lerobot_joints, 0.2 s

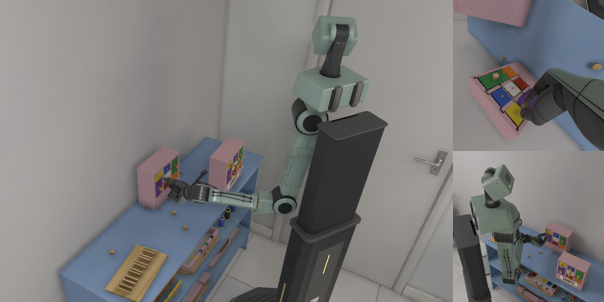R joints -61 -1 100 -46 -63 -147, 495 368 172, 90 43 2, 16 -31 -94, 5, tips 19 38 149, 21 71 150, 8 54 76, -14 52 67. Torso joints 756. Base. Camera -850 931 1375, 69 -44 -57, -49 -87 8
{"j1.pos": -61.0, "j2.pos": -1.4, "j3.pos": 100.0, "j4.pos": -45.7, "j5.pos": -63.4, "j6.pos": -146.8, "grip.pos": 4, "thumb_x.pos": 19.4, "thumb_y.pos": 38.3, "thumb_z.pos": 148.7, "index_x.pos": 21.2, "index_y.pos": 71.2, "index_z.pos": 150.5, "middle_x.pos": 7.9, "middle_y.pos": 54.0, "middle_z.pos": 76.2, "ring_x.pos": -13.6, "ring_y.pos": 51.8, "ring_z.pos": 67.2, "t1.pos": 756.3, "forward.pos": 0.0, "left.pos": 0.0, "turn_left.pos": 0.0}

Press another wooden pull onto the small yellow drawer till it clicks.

{"j1.pos": -59.1, "j2.pos": -2.7, "j3.pos": 101.3, "j4.pos": -45.2, "j5.pos": -60.3, "j6.pos": -156.2, "grip.pos": 0, "thumb_x.pos": 22.4, "thumb_y.pos": 46.3, "thumb_z.pos": 146.7, "index_x.pos": 22.3, "index_y.pos": 63.9, "index_z.pos": 148.4, "middle_x.pos": 7.8, "middle_y.pos": 53.7, "middle_z.pos": 76.3, "ring_x.pos": -13.6, "ring_y.pos": 51.8, "ring_z.pos": 68.1, "t1.pos": 756.3, "forward.pos": 0.0, "left.pos": 0.0, "turn_left.pos": 0.0}
